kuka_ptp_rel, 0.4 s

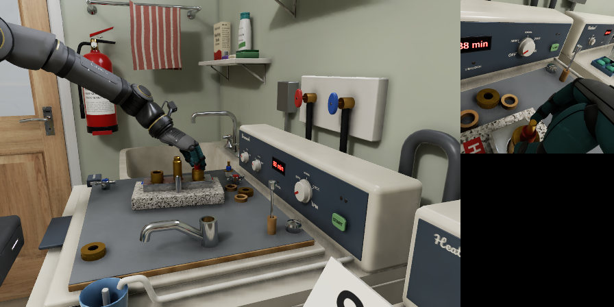R joints -33 29 -6 91 -51 47 133, 585 155 103, 41 21 -89, 44 -90 -1, 15, tips 13 20 104, 13 59 105, 5 37 58. Torso joints 577. Base. Camera 414 -615 335, 31 92 -25, 95 -32 0

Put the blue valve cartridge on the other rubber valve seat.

PTP_REL {A1 0.09, A2 -2.60, A3 0.30, A4 0.86, A5 0.75, A6 1.27, A7 -1.58}
GRIP(19.7)
SET_index({index_x 0.4, index_y -0.9, index_z 0.2})
SET_middle({middle_x 0.0, middle_y -0.7, middle_z 4.0})
